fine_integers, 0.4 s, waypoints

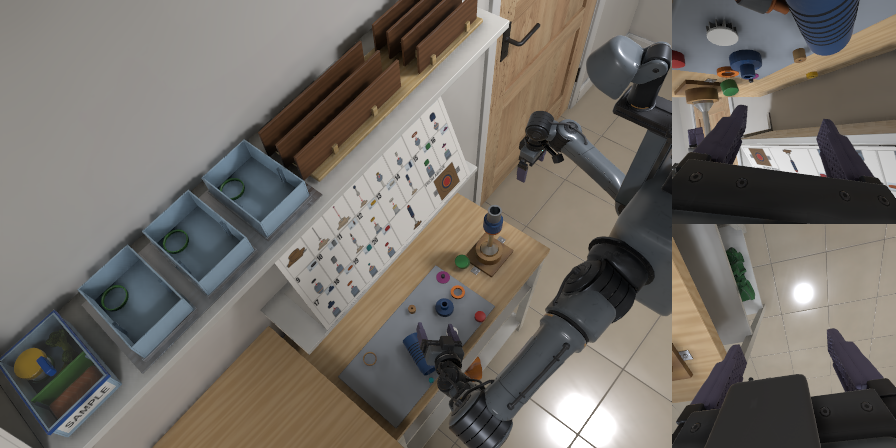R 451 -268 123, 0 0 -100, 0 -100 0, 94. L 345 371 142, 72 -52 -46, 69 65 32, 79. Base. Camera -17 803 1694, 45 -28 -85, -72 -67 -16
45095,-26804,12294,-31414,-1,-2,9400,34460,37084,14188,9906,18000,-1606,7894,0,0,0

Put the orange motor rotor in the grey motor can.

45096,-26795,12294,-31415,-1,-2,9400,33513,41863,11691,6244,21386,-3047,7894,0,0,0
